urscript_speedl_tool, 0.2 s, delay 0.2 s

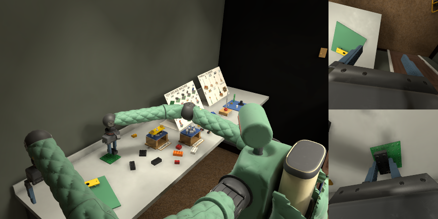R -311 950 1406, 0 100 -1, -58 0 -82, 30. L -410 692 754, 0 100 0, -64 0 -77, 110. Base. Camera 1009, 1 43 90, 100 -2 0

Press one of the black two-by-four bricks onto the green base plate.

speedl(in_tool([-0.006, -0.003, 0.009, 0.00, 0.00, 0.00]), a=5) # right
rq_move(214) # right
speedl(in_tool([0.000, 0.000, 0.000, 0.00, 0.00, 0.00]), a=5) # left
rq_move(0) # left
set_base([0.000, 0.000, 0.00])
